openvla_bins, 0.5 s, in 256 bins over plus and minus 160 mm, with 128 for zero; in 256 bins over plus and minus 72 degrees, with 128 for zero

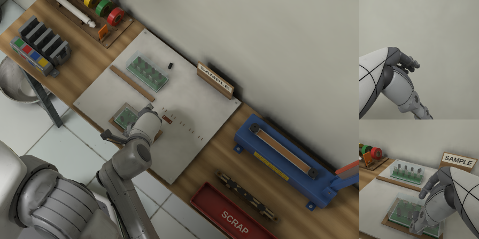R -127 3 1692, -34 -3 94, 64 -74 21, 17, tips 16 28 122, 18 74 123, 7 47 80, -10 43 71. L -318 -322 1123, 95 16 25, -17 98 2, 104, tips 9 10 133, 25 -112 135, 7 -113 135, -11 -113 131. Camera 1665, 1 -32 -95

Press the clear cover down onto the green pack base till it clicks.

128 131 135 128 128 128 41 128 128 128 128 128 128 128 128 128 128 128 128 128 128 128 128 128 128 255 128 128 128 128 128 128 128 128 128 128 128 128
